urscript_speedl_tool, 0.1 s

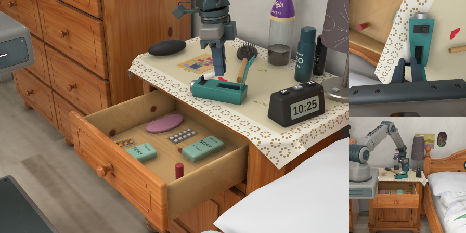R 98 486 1055, 12 99 -5, 33 1 94, 12. Camera 734, -1 50 86, 100 2 0

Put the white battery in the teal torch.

speedl(in_tool([-0.002, 0.092, 0.022, 0.00, -0.04, 0.09]), a=5)
rq_move(255)
